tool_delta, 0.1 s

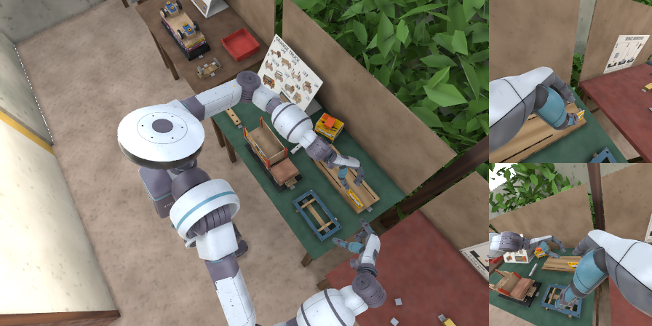R 301 1244 258, -42 65 64, 84 0 54, 79, tips 21 -10 153, 22 125 154, 8 54 93. L 369 1367 499, 21 80 -56, -94 2 -33, 28, tips 21 -34 153, 30 -82 155, 5 -83 155. Base. Camera 1574, -8 91 41, 100 9 0

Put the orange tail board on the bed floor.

R500500500500500500501i500500500m500500500 L491481555514503483501t500500500 B500500500
